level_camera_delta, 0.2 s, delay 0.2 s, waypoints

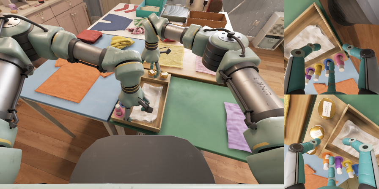R 45 454 515, 1 100 0, -30 0 -96, 67, tips 0 -41 147, 36 21 146, -36 21 147. L -36 453 268, 0 100 0, -30 0 -96, 66, tips 0 41 147, 36 -21 147, -35 -20 146. Base. Head 0 52. Camera 553, 0 79 62, 100 0 0

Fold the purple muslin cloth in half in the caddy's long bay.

R504499499501500501501t500500500i500500500m500500500 L504499499500500500501t500500500i500500500m500500500 B467394500
